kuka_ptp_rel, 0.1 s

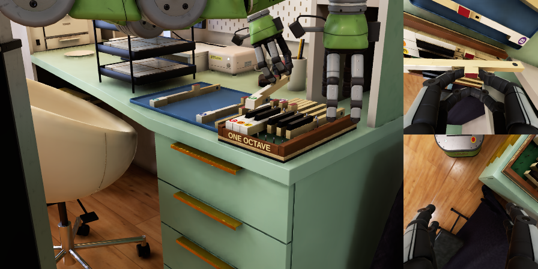R joints -32 29 43 35 128 137 70, 553 94 176, 0 0 -100, 0 100 0, 126, tips 18 -74 147, 18 74 147, -18 74 147, -18 -74 147. L joints 49 -21 74 55 63 -119 -111, 444 466 136, 39 -12 -91, 30 95 0, 19, tips 18 18 146, 18 -17 146, -18 -5 141, -18 5 141. Torso joints 682. Base. Camera 472 -701 407, -19 92 -35, 98 19 -3

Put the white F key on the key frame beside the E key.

R: PTP_REL {A1 0.00, A2 -0.05, A3 0.06, A4 0.02, A5 -0.03, A6 0.04, A7 -0.02}
L: PTP_REL {A1 -1.92, A2 2.39, A3 -1.47, A4 -1.69, A5 1.39, A6 -0.29, A7 -2.74}
L: GRIP(4.8)
